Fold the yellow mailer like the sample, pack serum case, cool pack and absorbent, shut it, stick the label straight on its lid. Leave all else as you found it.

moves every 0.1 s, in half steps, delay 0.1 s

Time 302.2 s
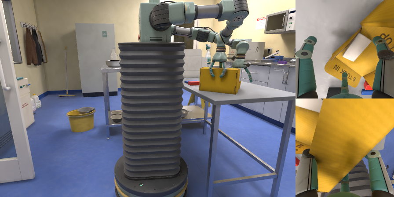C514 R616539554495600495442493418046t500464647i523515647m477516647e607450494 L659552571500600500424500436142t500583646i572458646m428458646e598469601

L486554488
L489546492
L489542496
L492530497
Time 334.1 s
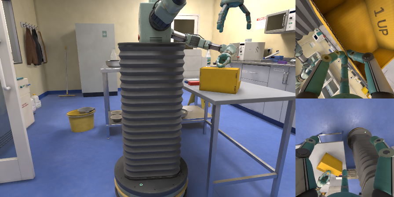C514 R591474471500600500410500543138t500423646i566539647m433539647e551426414 L623526564448547428528588538002t500513646i505496646m494496646e590479633

L471486466515500490500
L460480449518502485500e502470516
L455480444520506485500
L455484440520512485500m515509490
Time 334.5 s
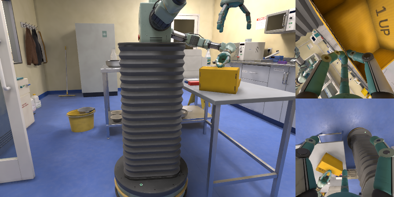C514 R591474471500600500410500543138t500423646i566539647m433539647e551426414 L620525560450552431531585542001t500513646i505496646m494496646e590478635

L457490440520518483500
L457502442521526481500
L460510449521530479500
L471510466518526485500
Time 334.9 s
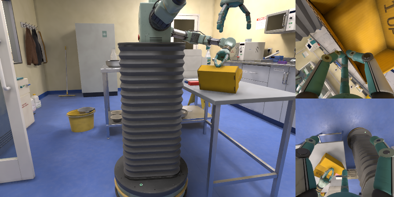C514 R591474471500600500410500543138t500423646i566539647m433539647e551426414 L614524551450563441541577548000t500512646i505497646m494497646e592472633

L481504483511516490500
hold
hold
hold
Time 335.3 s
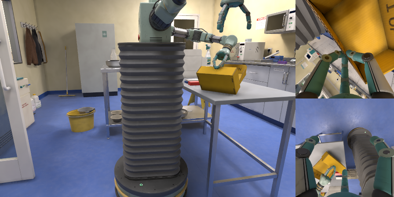C514 R591474471500600500410500543138t500423646i566539647m433539647e551426415 L611526547448571452552571548000t500512646i505497646m494497646e594469627

hold
L486508498507510491500
L475520496514522482500
L465530495520532473500
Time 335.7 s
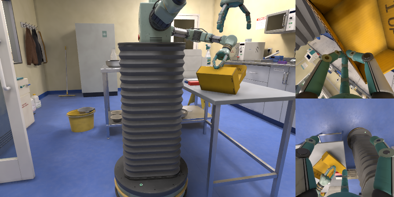C514 R591474471500600500410500543138t500423646i566539647m433539647e551426415 L610526547448571453552570548000t500512646i505497646m494497646e595469627

L461534498524534468500
L462538506523534464500
L464542513521534463500
L465546521521534463500
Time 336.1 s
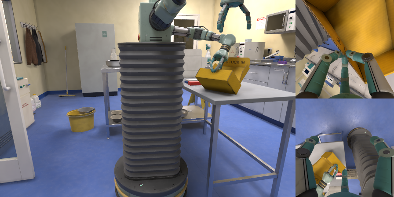C514 R591474471500600500410500543138t500423646i566539647m433539647e551426415 L605531547453583470570556545000t500511645i505497646m494497646e596465623

L467546525519534461500
L470546531519532461500
L475546536517530461500
L478546542515530461500
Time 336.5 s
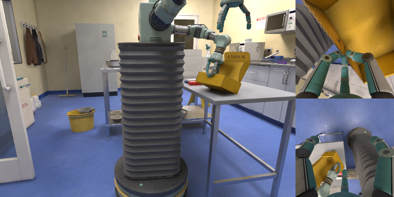C514 R591474471500600500410500543138t500423646i566539647m433539647e551426415 L601539551467594486586535536000t500511645i505497646m494497646e597462622

L480546541511528462500
L483540537509524466500
L486536528506518471500
L487532524506514475500
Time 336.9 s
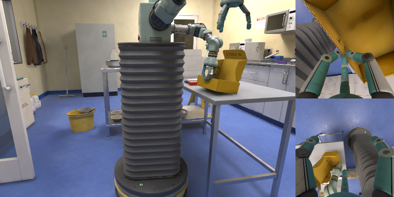C514 R591474471500600500410500543138t500423646i566539647m433539647e551426415 L599547557486599496596515524000t500511645i505497646m494497646e597460622

L489528520505510477500
L490520514504508483500
hold
hold
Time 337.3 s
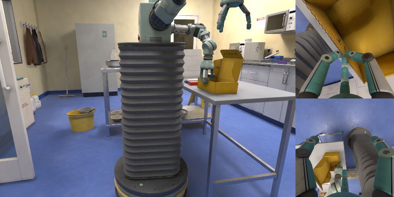C514 R591474471500600500410500543138t500423646i566539647m433539647e551426415 L598552560498600500598502518000t500511645i505497646m494497646e597460622

hold
L498498502
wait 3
L498498502
L501498504
hold
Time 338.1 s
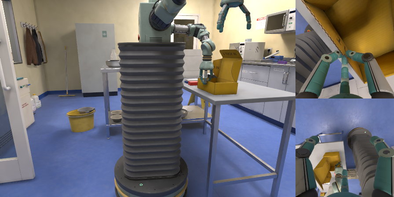C514 R591474471500600500410500543138t500423646i566539647m433539647e551426415 L597552560500600500599500517000t500511645i505497646m494497646e597460622

hold
L498498502
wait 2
Lt500495497i492505495m508504495
Lt500501500i499500500m501500500
L498500500t500502500i501499500m499499500
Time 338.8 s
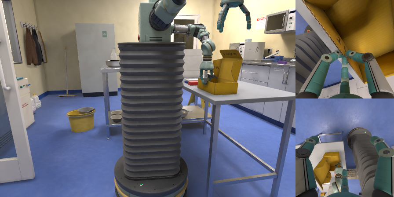C514 R591474471500600500410500543138t500423646i566539647m433539647e551426415 L598552560500600500599500517000t500512645i505497646m494497646e597460622

Lt500502500i502499500m498499500
Lt500503499i503498499m497498499
Lt500508500i510495500m492495500
Lt500516501i517491500m485491501
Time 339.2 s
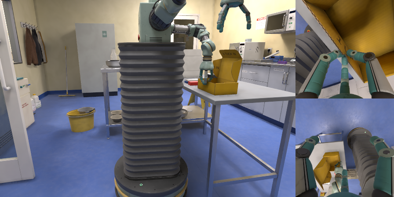C514 R591474471500600500410500543138t500423646i566539647m433539647e551426415 L598553560500600500599500517007t500515645i508495646m491495646e597461622

Lt500523501i523487500m479488501
Lt500526501i525486501m476486501
Lt500527500i526485500m474485500
Lt500526500i524486500m475486500
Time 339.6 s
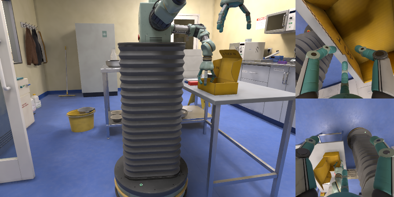C514 R591474471500600500410500543138t500423646i566539647m433539647e551426415 L598553560500600500599500517061t500542647i532481647m468482647e597461622

Lt500515499
hold
Lt500501500
hold
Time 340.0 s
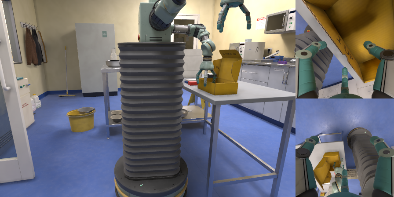C514 R591474471500600500410500543138t500423646i566539647m433539647e551426415 L598553560500600500599500517105t500561646i552470647m448470647e597461622

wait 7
L496486503
L496468503
L498446502
L498430502
L497426508500492500500
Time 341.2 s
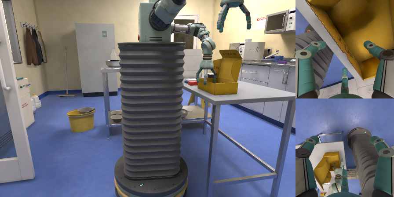C514 R591474471500600500410500543138t500423646i566539647m433539647e551426415 L598550560500600500599500517105t500561647i552470647m447470647e596458623

L497432521500478500500
L498448527500472500500
L497468521500478500500
L498484512
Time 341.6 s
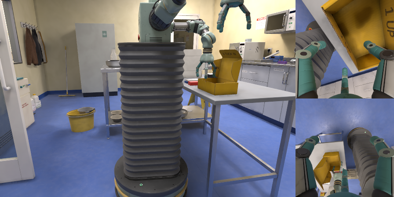C514 R591474471500600500410500543138t500423646i566539647m433539647e551426415 L598539562500600500597500524105t500561647i552470647m447470647e595452626

hold
hold
hold
L498498516500484500500
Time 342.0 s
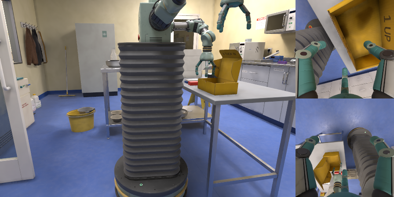C514 R591474471500600500410500543138t500423646i566539647m433539647e551426415 L598538564500600500596500529105t500561647i552470647m447470647e595451628

L499498533500468500500
L500498553500454500500
L499498565500448500500
L499498577500446500500
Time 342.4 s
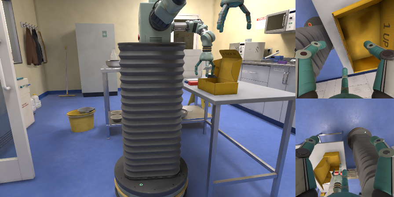C514 R591474471500600500410500543138t500423646i566539647m433539647e551426415 L598538567500600500591500540105t500561647i552470647m447470647e594451632

L498498585500446500500
L500498595500446500500
L499498601500446500500e450502588
L500498607500446500500e444498589
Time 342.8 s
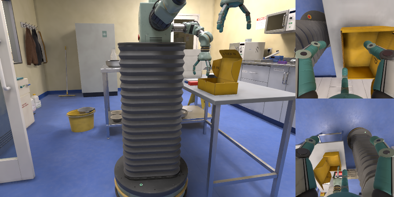C514 R591474471500600500410500543138t500423646i566539647m433539647e551426415 L598538579500600500576500564105t500561647i552470647m447470647e589453644

L500498609500446500500
L500496609500446500500
L500498607500446498500
L499500605502446500500
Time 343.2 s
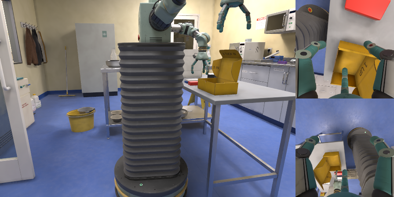C514 R591474471500600500410500543138t500423646i566539647m433539647e551426415 L599538595499600500555501583105t500561647i552470647m447470647e580453658

L498502599502446500500
L499506591502446500500
L500510583500446500500
L500516571500446500500
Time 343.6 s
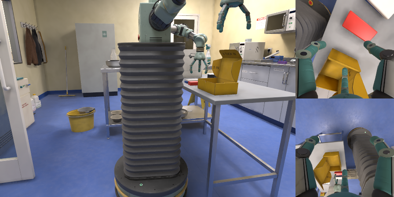C514 R591474471500600500410500543138t500423646i566539647m433539647e551426415 L599538610500600500529500596105t500561647i552470647m447470647e569454669

L499520563500446500500
L498522555500446500500e469518523
L499522549500450500500e473512520
L499516535500462500500e482510513
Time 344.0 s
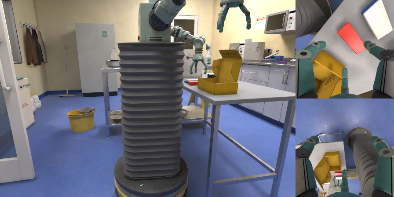C514 R591474471500600500410500543138t500423646i566539647m433539647e551426415 L599541621500600500501500600105t500561647i552470647m447470647e562457675

hold
hold
hold
hold
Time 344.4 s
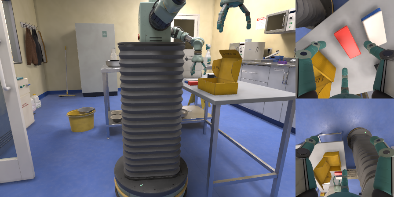C514 R591474471500600500410500543138t500423646i566539647m433539647e551426414 L599543625500600500484500599105t500561647i552470647m447470647e559458677

hold
hold
L496498499
hold
hold
L498498498
L498498498
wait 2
L498532498
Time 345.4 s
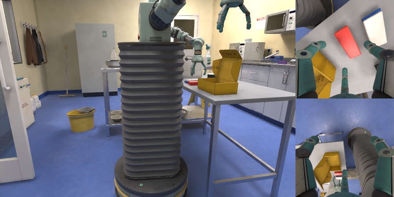C514 R591474471500600500410500543138t500423646i566539647m433539647e551426414 L599543625499600500484500599105t500561647i552470647m447470647e559458677

L499564496
L499586494
L501586496
L500578498
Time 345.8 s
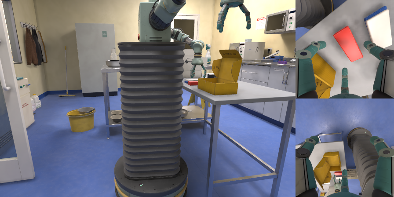C514 R591474471500600500410500543138t500423646i566539647m433539647e551426414 L599550624499600500484500599105t500561647i552470647m447470647e561462676

L498568500
L496548501
hold
hold
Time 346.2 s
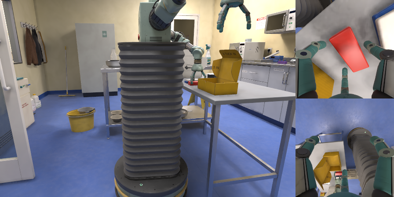C514 R591474471500600500410500543138t500423646i566539647m433539647e551426414 L599562624499600500484500599105t500561647i552470647m447470647e562469674

hold
hold
Lt500493500i497502500m503501500
L498498500t500485500i490506500m510505500
Lt500487500i490506500
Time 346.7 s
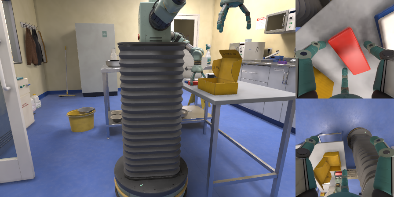C514 R591474471500600500410500543138t500423646i566539647m433539647e551426414 L599563624500600500484500599104t500560647i552470647m448470647e562470673

Li490506500m510506500
Lt500509500i490506500m510506500
Lt500511500i490506500m510506500
Lt500500499i494503499m505503499
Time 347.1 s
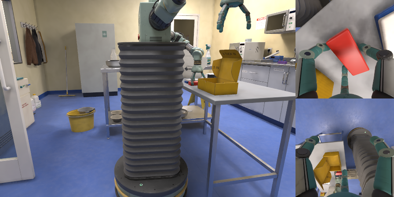C514 R591474471500600500410500543138t500423646i566539647m433539647e551426414 L599563624499600500484500599079t500550647i540477647m459477647e562470673

Lt500490499i493504498m507504498
Lt500486499i491505497m509505497
Lt500488499i490506498m511506498
Lt500489499i491507498m509506498
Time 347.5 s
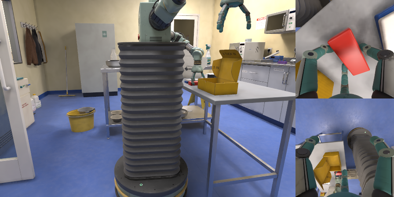C514 R591474471500600500410500543138t500423646i566539647m433539647e551426414 L599563624499600500484500599066t500549646i532481645m468481645e562470673

Lt500488499m507507499
Lm505507499
Lt500489499i494508499m504507499
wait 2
Li496508498m504508498
hold
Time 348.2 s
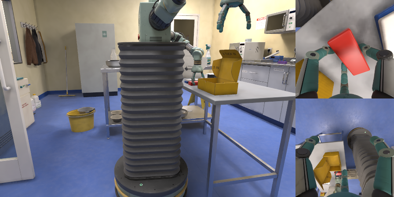C514 R591474471500600500410500543138t500423646i566539647m433539647e551426414 L599563624499600500484500599060t500548647i528482646m471482646e562470673

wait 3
Li497509498m503507498
hold
hold
L498472500e504478501
L498446500
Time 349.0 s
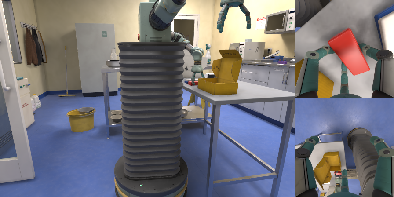C514 R591474471500600500410500543138t500423646i566539647m433539647e551426414 L599563624499600500484500599060t500548647i528482646m472482645e562470673

L498420500i497509498m502507499
L498406500i493505497m507505498
L498390500
L498374500
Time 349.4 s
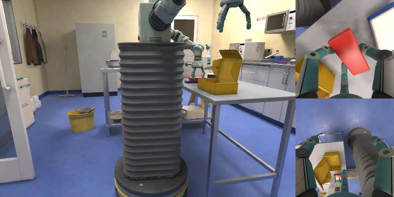C514 R591474471500600500410500543138t500423646i566539647m433539647e551426415 L599552624500600500484500599060t500548647i527482645m472482645e562464675

L500358500i495507498m505506498
L498350500e487420506
L497346496e486416504
L497346490
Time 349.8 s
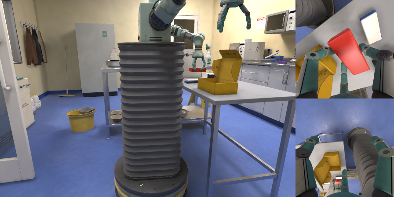C514 R591474471500600500410500543138t500423646i566539647m433539647e551426415 L600532624500600500484500599059t500548647i526481645m474482645e559454677

L496350474i496508498m504507498
L497360452
L498388419
L500422389i497509499
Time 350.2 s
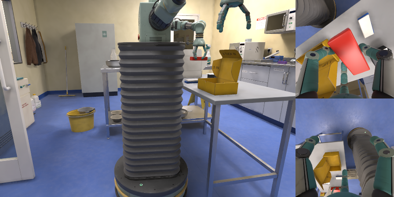C514 R591474471500600500410500543138t500423646i566539647m433539647e551426414 L599510620500600500484500599059t500548647i526482645m474482645e557442677

L500456365e592466414
L501478352e600474398
L500490346e602484386
L498498347m502507499
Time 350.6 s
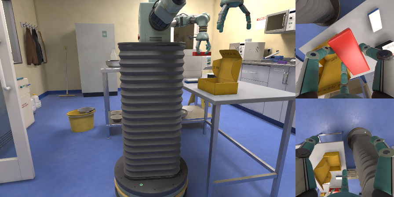C514 R591474471500600500410500543138t500423646i566539647m433539647e551426415 L600502600500600500484500599059t500548647i527482646m474482645e569435666

L498508349
L497524355
L497558381
L497592410
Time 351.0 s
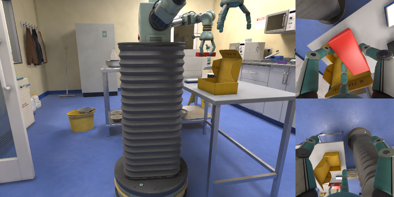C514 R591474471500600500410500543138t500423646i566539647m433539647e551426415 L600504577499600500484499599059t500548647i527482646m474482645e584435647

L496622448
L497632476
L497602494
L496560501500500498500
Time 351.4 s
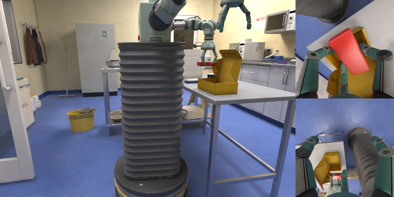C514 R591474471500600500410500543138t500423646i566539647m433539647e551426415 L600522568499600500484500599059t500548647i527482646m474482645e592446636

hold
hold
hold
hold
